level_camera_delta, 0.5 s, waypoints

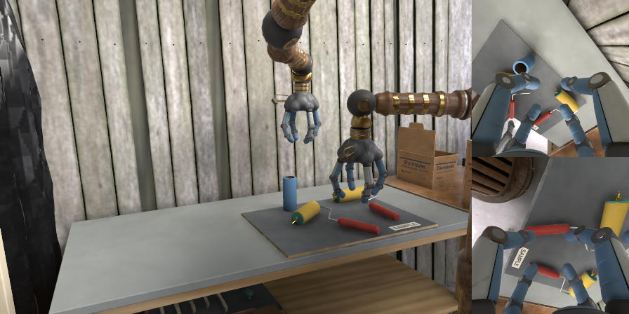R 377 348 1094, 3 99 11, -6 -11 99, 80, tips 0 -50 179, 50 0 179, 0 49 179, -49 0 179. L 248 214 1389, -2 100 0, -34 -1 94, 60, tips 0 40 179, 40 0 179, 0 -39 179, -40 0 179. Base. Camera 491, -1 20 98, 100 4 0

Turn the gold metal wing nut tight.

done
